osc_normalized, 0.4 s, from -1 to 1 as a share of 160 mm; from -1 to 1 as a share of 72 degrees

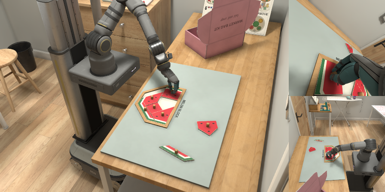R 462 18 32, -2 -3 -100, 93 -38 -1, 6, tips 13 30 104, 17 49 105, 3 48 105. Base. Camera 916 -922 884, -42 64 -65, 86 51 -5

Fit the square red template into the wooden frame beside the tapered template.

[0.004, 0.001, -0.008, 0.000, 0.000, 0.000, 0.80, 0.002, -0.046, 0.014, -0.002, 0.026, 0.007, -0.004, 0.028, 0.010, 0.000, 0.000, 0.000]
